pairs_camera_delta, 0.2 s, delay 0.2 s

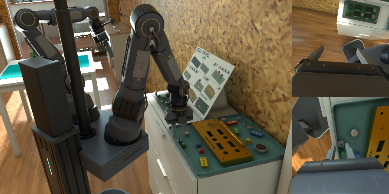R 143 162 1123, 6 90 42, 97 -15 18, 32. L -201 -245 1418, 35 80 49, 31 39 -87, 110. Base. Camera 1493, -7 -90 -43

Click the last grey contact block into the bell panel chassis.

R: position x=+3 y=+21 z=+9 rotation rx=+0.0 ry=+0.1 rz=-0.1 | L: position x=+0 y=+0 z=+1
